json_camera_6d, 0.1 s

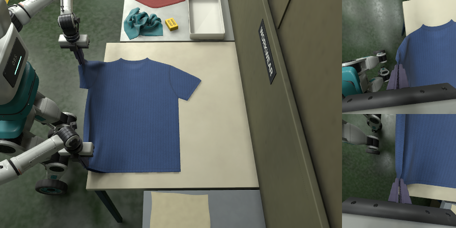R -379 217 1316, 0 52 85, 100 0 1, 4. L -450 -264 1501, -1 52 86, 100 0 1, 3. Base. Camera 1310, 0 -52 -85
{"right": {"position": [-0.379, 0.217, 1.316], "rotation": [-0.005, -0.854, 0.521, 1.000, -0.003, 0.005], "gripper": 0.004}, "left": {"position": [-0.450, -0.264, 1.501], "rotation": [-0.007, -0.856, 0.517, 1.000, -0.003, 0.010], "gripper": 0.003}, "base": [0.000, 0.000, 0.000]}

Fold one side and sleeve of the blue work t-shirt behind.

{"right": {"position": [-0.373, 0.215, 1.312], "rotation": [-0.005, -0.854, 0.521, 1.000, 0.006, 0.020], "gripper": 0.000}, "left": {"position": [-0.427, -0.270, 1.491], "rotation": [-0.008, -0.856, 0.517, 1.000, -0.007, 0.005], "gripper": 0.000}, "base": [0.000, 0.000, 0.000]}
